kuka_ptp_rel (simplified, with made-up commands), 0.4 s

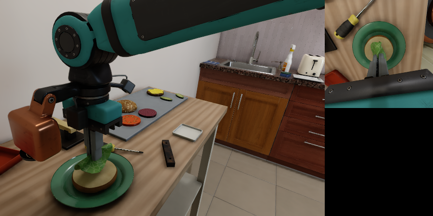R joints 2 -5 115 0 70 -83, 589 -20 72, 0 0 -100, -99 16 0, 3. Camera 361 264 331, 27 -88 -39, -94 -33 9

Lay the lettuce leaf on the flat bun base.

PTP_REL {A1 0.02, A2 0.45, A3 1.42, A4 0.00, A5 -1.84, A6 -0.03}
GRIP(17.7)
